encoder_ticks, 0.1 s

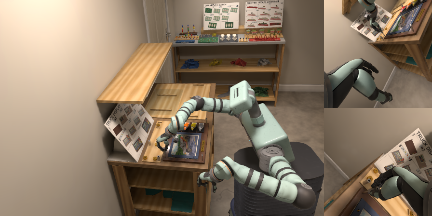R joints 127 30 -76 68 110 -115 115, 659 14 87, -6 -4 -100, 97 -26 -5, 5, tips 13 29 105, 20 44 104, 5 49 106. L joints 115 117 -73 119 138 -75 17, 481 337 110, 0 0 -100, -82 57 0, 41, tips 13 -2 104, 12 -76 105, 5 -37 62. Torso joints 86. Base. Camera 630 1187 1085, 1 -85 -53, -99 5 -10
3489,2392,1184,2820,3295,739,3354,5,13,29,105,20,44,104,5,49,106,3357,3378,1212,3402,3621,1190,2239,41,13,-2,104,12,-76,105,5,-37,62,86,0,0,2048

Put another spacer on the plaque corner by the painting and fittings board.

3473,2393,1180,2833,3278,753,3359,0,12,38,103,20,43,104,5,43,103,3357,3378,1212,3401,3620,1190,2239,42,13,-2,104,12,-75,105,6,-37,62,86,0,0,2048
